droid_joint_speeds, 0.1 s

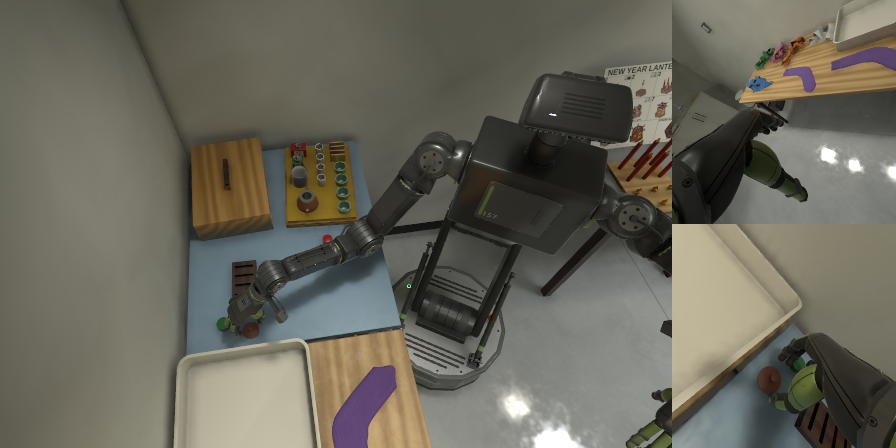R joints 25 20 29 76 -1 -71 8, 512 -549 53, 0 0 -100, 76 -65 0, 50, tips 15 14 124, 24 79 126, 6 79 126, -10 41 66, -21 39 59. L joints 47 69 -16 117 78 -91 17, 436 338 344, -1 1 -100, -96 29 1, 96, tips 15 12 123, 21 -106 124, 4 -106 125, -13 -107 122, -28 -104 102. Torso joints 461. Base. Camera 800 -146 1236, -50 -22 -84, -41 91 0

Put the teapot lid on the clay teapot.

[-0.01, -0.01, 0.00, -0.05, 0.00, 0.06, 0.00, 0.50, 0.002, 0.025, 0.000, 0.000, -0.035, 0.000, 0.000, -0.029, 0.000, 0.000, 0.000, 0.000, 0.000, 0.000, 0.000, 0.00, 0.00, 0.00, 0.00, 0.00, 0.00, 0.00, 0.00, 0.000, 0.000, 0.000, 0.000, 0.000, 0.000, 0.000, 0.000, 0.000, 0.000, 0.000, 0.000, 0.000, 0.000, 0.000, 0.000, 0.000, 0.000, 0.00]
